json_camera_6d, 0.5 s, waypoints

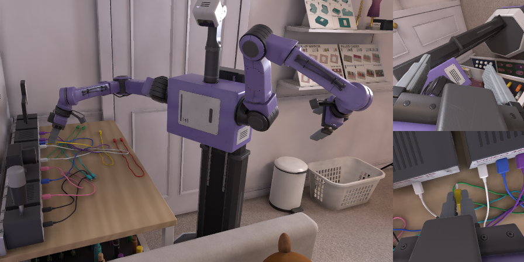R -627 38 1449, -43 88 20, -35 -36 87, 12. L 419 -23 1161, -22 36 91, -24 88 -41, 94. Base. Camera 675, 5 -93 -36
{"right": {"position": [-0.627, 0.038, 1.449], "rotation": [-0.836, -0.301, -0.458, -0.345, -0.360, 0.867], "gripper": 0.012}, "left": {"position": [0.419, -0.023, 1.161], "rotation": [0.945, 0.310, 0.101, -0.244, 0.879, -0.410], "gripper": 0.094}, "base": [0.000, 0.000, 0.000]}

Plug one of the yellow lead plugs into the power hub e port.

{"right": {"position": [-0.640, 0.076, 1.451], "rotation": [-0.813, -0.285, -0.508, -0.405, -0.350, 0.845], "gripper": 0.000}, "left": {"position": [0.419, -0.024, 1.161], "rotation": [0.945, 0.310, 0.101, -0.244, 0.879, -0.410], "gripper": 0.094}, "base": [0.000, 0.000, 0.001]}
